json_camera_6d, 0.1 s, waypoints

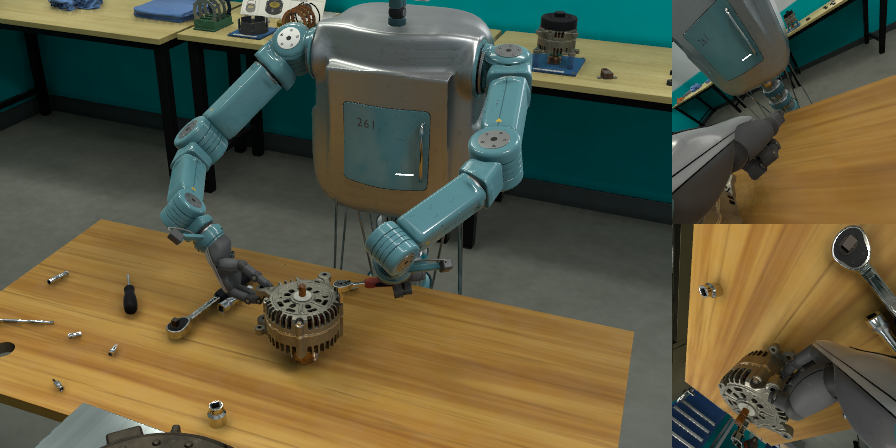R -135 118 1499, 87 22 -44, 2 87 48, 7, tips 19 38 123, 22 67 126, 4 53 121. L 132 161 1475, 17 88 45, 8 44 -89, 0, tips 54 -100 78, 24 -43 56, 5 -40 53. Base. Camera 958, -1 -87 -48
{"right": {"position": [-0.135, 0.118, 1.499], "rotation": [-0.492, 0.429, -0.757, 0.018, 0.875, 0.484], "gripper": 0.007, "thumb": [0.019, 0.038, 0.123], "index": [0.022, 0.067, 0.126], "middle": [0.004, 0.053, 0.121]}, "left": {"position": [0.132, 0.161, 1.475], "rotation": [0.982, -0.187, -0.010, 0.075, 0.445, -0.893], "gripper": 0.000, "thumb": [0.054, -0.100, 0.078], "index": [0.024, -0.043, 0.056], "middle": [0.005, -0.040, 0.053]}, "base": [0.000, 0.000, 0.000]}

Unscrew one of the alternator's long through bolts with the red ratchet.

{"right": {"position": [-0.134, 0.122, 1.501], "rotation": [-0.494, 0.427, -0.757, 0.009, 0.873, 0.487], "gripper": 0.000, "thumb": [0.022, 0.068, 0.107], "index": [0.020, 0.047, 0.120], "middle": [0.004, 0.052, 0.121]}, "left": {"position": [0.131, 0.160, 1.476], "rotation": [0.981, -0.195, -0.020, 0.072, 0.452, -0.889], "gripper": 0.000, "thumb": [0.054, -0.100, 0.078], "index": [0.023, -0.048, 0.055], "middle": [0.005, -0.046, 0.052]}, "base": [0.000, 0.000, 0.000]}
